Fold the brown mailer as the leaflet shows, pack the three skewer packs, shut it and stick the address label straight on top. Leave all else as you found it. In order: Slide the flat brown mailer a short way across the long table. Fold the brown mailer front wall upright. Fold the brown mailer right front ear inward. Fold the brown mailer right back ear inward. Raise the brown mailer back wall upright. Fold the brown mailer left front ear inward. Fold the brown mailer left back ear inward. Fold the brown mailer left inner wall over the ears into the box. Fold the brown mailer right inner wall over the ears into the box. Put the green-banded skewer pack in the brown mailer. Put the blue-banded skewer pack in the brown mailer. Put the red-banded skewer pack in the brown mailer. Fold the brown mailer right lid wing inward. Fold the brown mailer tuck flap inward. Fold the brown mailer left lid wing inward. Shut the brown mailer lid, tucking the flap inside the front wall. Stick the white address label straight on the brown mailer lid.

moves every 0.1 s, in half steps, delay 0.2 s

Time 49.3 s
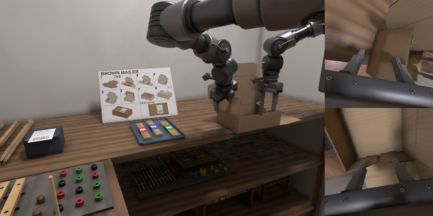C516 R627576500500600501463499593061e679477485 L566565478518580558583457535065e504486407

L534530522495500507500
L529536518496500509500
L524542514496500509500
L515548510494500513500
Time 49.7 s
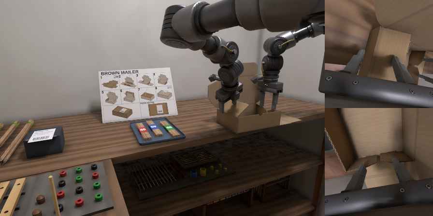C516 R627576500500600501463499593061e679477485 L572569481515582555585461535065e511487413

L507552505490500519489
L501556502488500528500
L497554502487500533468
L490554499485500539500
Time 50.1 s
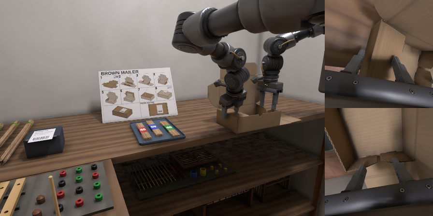C516 R627576500500600501463499593061e679477485 L575579482504586550589474537054e524491420

L490552499484500537500
L495540499489500525500
L490518499494500510469
L490504499
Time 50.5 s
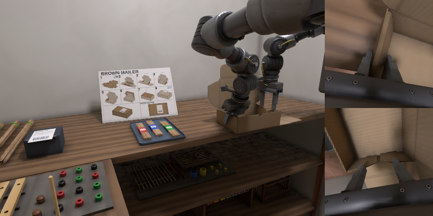C516 R627576500500600501463499593061e679477485 L573588482483589542592499538032e539494426

L487504498
L490506499
L497508502
L495514503
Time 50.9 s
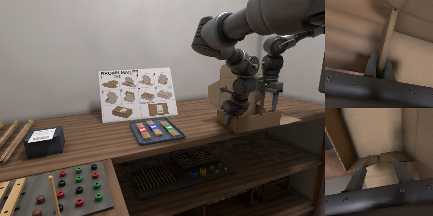C516 R627576500500600501462499593061e679477485 L571588481484589543593498537010e537494425

L495524503
L495534503
L495540503
L495542503
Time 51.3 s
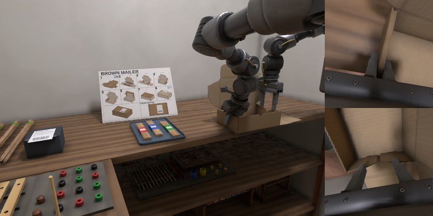C516 R627576500500600501462499593061e678477485 L571588481484589543593499536010e537494425

hold
L495534503
hold
hold
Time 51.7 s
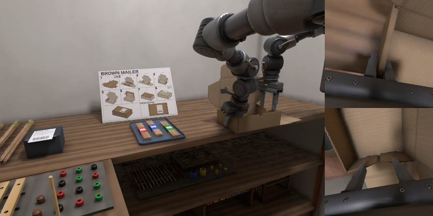C516 R627576500500600501462499593061e678477485 L571589481484589543593500536010e538495425

R509490495497508502460 L495524503
R518460492495518507460 L495516503
R539454491493540520460 L495510503
R560464493491560528460 L497502502
R577480493488572535461
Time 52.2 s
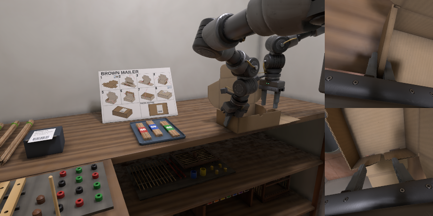C516 R630571499496600499470500596046e689475485 L571589481483589542593500537009e538495425

R582488494488574535500
R580504495488574535500
R577520497489574537500
R574538501489576537500e631542427
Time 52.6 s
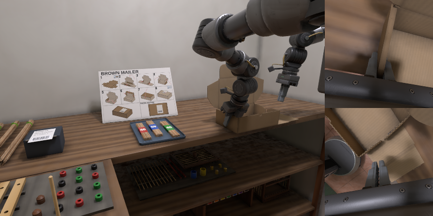C516 R643567498476597498512505599000e714478481 L571589481483589542593500538009e537495425

R575548505489574537500 Le506492503
R571552507489574537500
R571552507489572537500
R567550505488566532500
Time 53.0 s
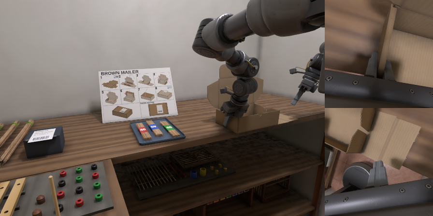C516 R660575498452587512561523576000e745488463 L571589481483589542592500538009e538494425

R559542505493558527500
R542530506495542519500
R527520503496526514500
R513510502500512507500
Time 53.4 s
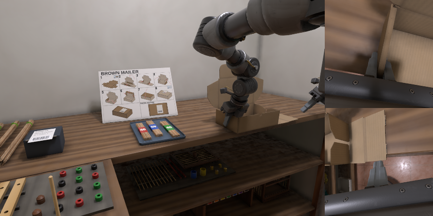C516 R672583499444577529580543542000e756493452 L571589481483589542592500538009e538494425

hold
hold
hold
hold
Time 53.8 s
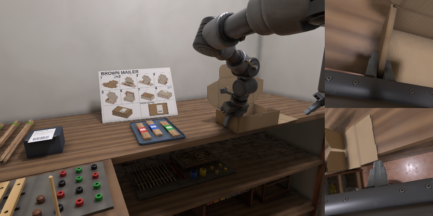C516 R675585500443575533581547535000e757493451 L571589481483589542592500538009e538494425

hold
R498498497
R500498496
hold
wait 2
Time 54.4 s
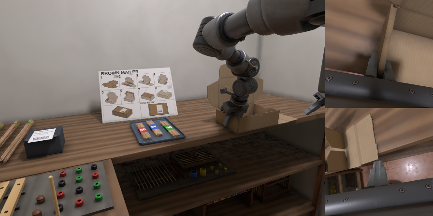C516 R675585499443575533581546535000e757493450 L571589481483589542592500538009e538494425

R494530510502504508500
R489560520505508513500
R480570521507510517500
R471554517506508515500
R466504508503506510500
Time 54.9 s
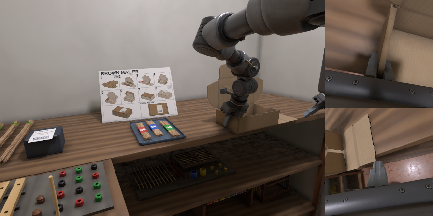C516 R674592501440571537580550533000e753500453 L571589481483589542592500538009e538494425

R467454503
R468424500502502499500
R462420499
R454422496501498497500
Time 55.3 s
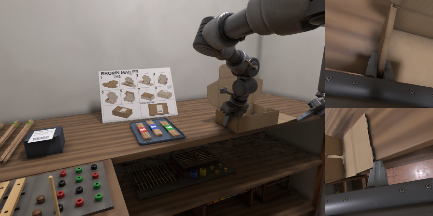C516 R668591503438567541578554531000e752500454 L570589481482589542592501539009e538494425

R450428494501496495510e492472514
R447432492500496493507
R443436489498496489527
R437446495495494487500
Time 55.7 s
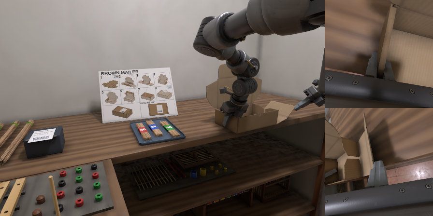C516 R661578503439568541579552532000e753495455 L570589481482589542592500539009e538494425

R430456506494492485540
R426470520489492485527
R425482530489494488526
R421492532489494493500
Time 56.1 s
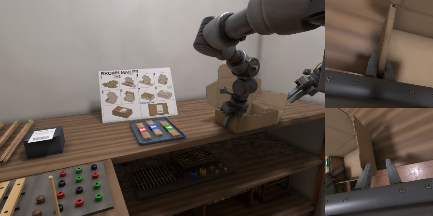C516 R648566502444574536582545534047e742490465 L570589481482589542592500539009e538494425

R422500524492496493500e413492553
R433508511494498494500e423492542
R446514499499498494500
R459520489500498493500
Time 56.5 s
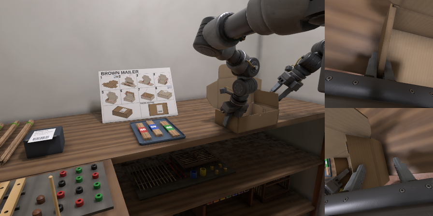C516 R633565507447580529583543534065e725488476 L570589481482589542592500539009e538494425

R465526488502500492500
R469534490502500492500
R474540492504500491500
R485546495505500485500
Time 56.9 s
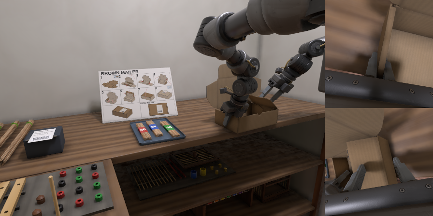C516 R625568506450582528585540535065e718489479 L570589481482589542592500539009e538494425

R495552496509500479488
R500554500512500472500
R503552501513500467466
R509550504515500461500
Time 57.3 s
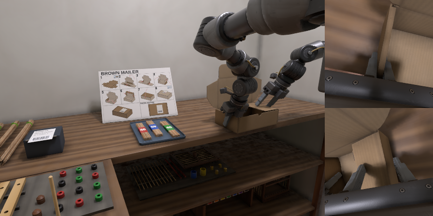C516 R622577505458585531588530536066e709493481 L571589481482589542592500539009e538494425

R515548505516500463500
R509534504509500476500
R509514504503502489468
R509500504501500497500
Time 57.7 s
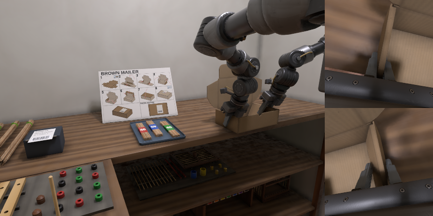C516 R623586505479589540592505538032e693495484 L571589481482589542592500539009e539494425

R512500505
R510502506 L500500500500500500500
R504506502
R504512502
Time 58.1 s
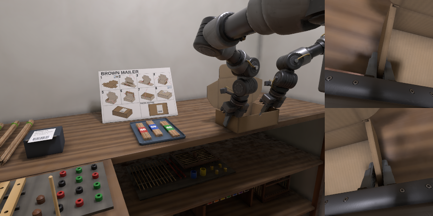C516 R626588506482589542592500539009e692495484 L571589481482589542592500539009e538494425

R504522502e493506500
R504532502
R504540502
R504540502
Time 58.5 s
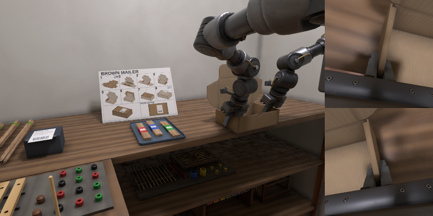C516 R626588506482589542592500539009e692495484 L571589481482589542592500539009e539494425

hold
hold
hold
R504514502
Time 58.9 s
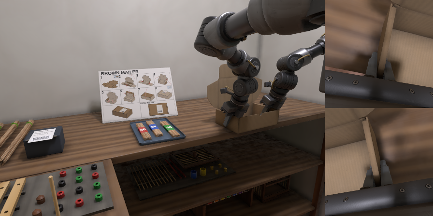C516 R626589506482589542592500539010e692496484 L571589480482589542592500539009e539494425

R498500501499504498500 L494498506
R473496497499508498500 L466496508500506500500
R442496492500510500500 L433496511500510500500
R423496487500514500500 L412498512500512500500
